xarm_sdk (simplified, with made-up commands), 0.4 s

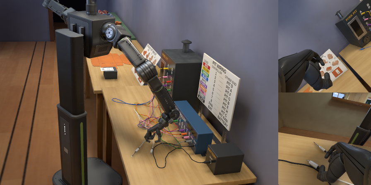R 44 -583 41, -36 -34 -87, -69 73 0, 13, tips 14 22 90, 14 57 92, 6 37 62, -8 34 56, -18 33 50. L 401 298 353, 29 -17 -94, -82 47 -34, 13, tips 14 -22 90, 14 -58 92, 5 -37 62, -8 -34 55, -18 -33 50. Base. Camera -1005 -1519 994, 64 65 -42, 73 -68 5
right.set_servo_cartesian([43.6, -583.1, 41.4, -179.8, -29.7, -136.7])
right.set_gripper_position(136)
right.move_thumb(14.0, 21.5, 90.4)
right.move_index(14.1, 57.3, 92.0)
right.move_middle(5.6, 36.7, 61.9)
right.move_ring(-8.0, 34.2, 55.6)
right.move_little(-17.6, 32.7, 49.9)
left.set_servo_cartesian([400.8, 297.6, 353.3, -160.4, -0.1, -120.1])
left.set_gripper_position(138)
left.move_thumb(14.3, -21.5, 90.5)
left.move_index(14.3, -57.6, 91.6)
left.move_middle(5.4, -36.7, 62.2)
left.move_ring(-8.0, -34.0, 55.1)
left.move_little(-17.8, -32.9, 50.3)
base.move(0.0, 0.0, 0.0)

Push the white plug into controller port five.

right.set_servo_cartesian([37.0, -588.0, 34.7, -179.8, -29.9, -136.6])
right.move_thumb(13.5, 21.1, 90.4)
right.move_index(14.1, 56.5, 91.9)
right.move_middle(5.6, 36.8, 61.4)
right.move_ring(-8.1, 34.2, 55.7)
right.move_little(-17.4, 32.7, 49.6)
left.set_servo_cartesian([400.5, 297.6, 353.4, -160.4, -0.1, -120.1])
left.set_gripper_position(141)
left.move_thumb(14.4, -21.4, 90.5)
left.move_index(14.3, -57.9, 91.6)
left.move_middle(5.4, -36.4, 62.0)
left.move_ring(-8.0, -33.9, 54.8)
left.move_little(-17.7, -33.0, 50.3)
base.move(0.1, 0.0, 0.0)
